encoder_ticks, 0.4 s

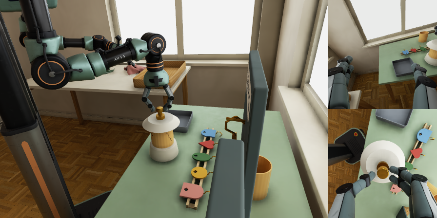R joints -10 -2 110 -2 -99 25, 359 -230 221, 0 0 -100, 90 -43 0, 30, tips 0 -24 145, 12 23 146, -12 23 146. L joints -22 25 104 94 -38 -7, 461 202 324, 69 -65 -32, -73 -62 -29, 126, tips 0 75 145, 12 -74 147, -12 -74 147. Torso joints 945. Base. Camera 56 -900 578, 39 81 -45, 88 -47 -8
1930,2027,3297,2025,918,2329,30,0,-24,145,12,23,146,-12,23,146,1802,2336,3236,3116,1621,1967,126,0,75,145,12,-74,147,-12,-74,147,945,0,0,2048

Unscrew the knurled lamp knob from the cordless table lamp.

1931,2025,3296,2023,919,2926,30,0,-24,146,12,23,146,-12,23,146,1802,2337,3236,3116,1621,1967,126,0,75,145,12,-74,147,-12,-74,147,945,0,0,2048
